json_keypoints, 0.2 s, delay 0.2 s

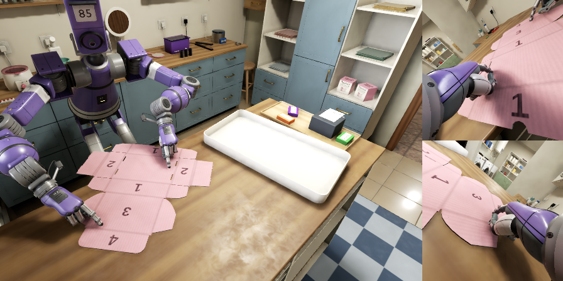R 711 -307 -7, 20 10 -97, 89 40 23, 0, tips 33 78 94, 29 114 120, 6 40 64, -10 38 59. L 605 70 -5, 18 -5 -98, -94 27 -19, 0, tips 33 -78 94, 30 -116 119, 6 -40 64, -10 -38 59. Base. Camera 1333 -301 685, -62 51 -60, 62 78 3
{"right": {"points": [687.0, -319.3, 110.0, 702.5, -310.7, -9.1, 720.3, -302.7, -4.6], "thumb": [33.1, 77.8, 94.4], "index": [28.8, 113.5, 120.1], "middle": [5.7, 40.0, 64.0], "ring": [-9.6, 37.9, 58.9]}, "left": {"points": [582.8, 76.5, 112.6, 595.1, 72.9, -7.1, 614.0, 67.5, -3.4], "thumb": [33.1, -78.0, 94.3], "index": [30.0, -115.6, 119.0], "middle": [5.6, -39.8, 63.7], "ring": [-9.5, -37.7, 59.1]}, "base": [0.0, 0.0, 0.000]}

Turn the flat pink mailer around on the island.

{"right": {"points": [733.6, -271.4, 100.7, 747.7, -265.3, -18.8, 765.6, -257.3, -14.6], "thumb": [33.1, 77.7, 94.3], "index": [26.9, 102.1, 124.3], "middle": [5.6, 40.0, 64.0], "ring": [-9.7, 38.0, 58.8]}, "left": {"points": [550.9, 80.2, 108.4, 558.2, 79.2, -11.8, 577.2, 73.8, -8.9], "thumb": [33.3, -78.1, 94.3], "index": [27.4, -95.3, 125.6], "middle": [5.6, -39.8, 63.6]}, "base": [-0.1, 0.1, 0.000]}
